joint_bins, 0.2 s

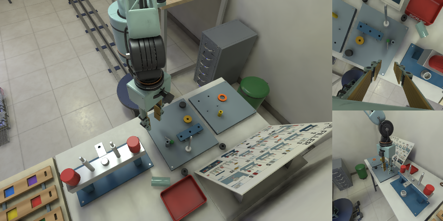R joints 19 40 103 -1 38 -37, 755 -257 95, -1 -1 -100, 32 -95 1, 50. Torso joints 153. Base. Camera 1126 -412 764, -48 28 -83, 50 86 0

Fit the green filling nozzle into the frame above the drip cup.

122 134 120 129 129 127 72 128 128 128 128
